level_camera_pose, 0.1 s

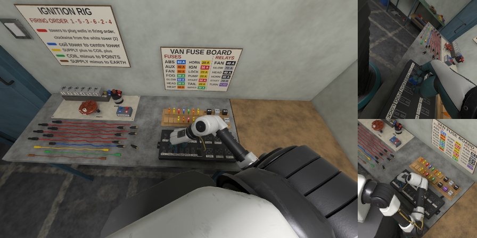R -6 652 283, -2 100 0, -100 -2 5, 12, tips 14 32 125, 23 59 124, 6 59 124, -10 40 65, -21 39 59. Base. Head -25 55. Camera 720, 0 82 57, 100 0 0
R498663321498600500400498505012t500500500i500500500m500500500r500500500l500500500 B500500500 E500500

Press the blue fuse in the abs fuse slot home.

R499666321500600500400500505016i500504502m501504502
